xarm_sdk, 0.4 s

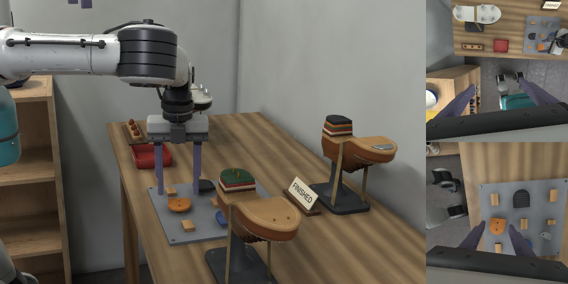R 441 -201 50, 0 0 -100, 92 -39 0, 67. L 336 161 430, 0 0 -100, 0 -100 0, 128. Camera 29 -1131 531, 44 83 -34, 88 -47 2
right.set_servo_cartesian([441.1, -201.1, 49.7, 179.9, -0.1, 66.7])
right.set_gripper_position(444)
left.set_servo_cartesian([336.3, 160.6, 430.0, -180.0, 0.0, 0.0])
left.set_gripper_position(850)

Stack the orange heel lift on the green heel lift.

right.set_servo_cartesian([442.1, -201.6, 45.5, 179.8, -0.3, 66.8])
left.set_servo_cartesian([336.3, 160.8, 430.0, -180.0, 0.0, 0.1])
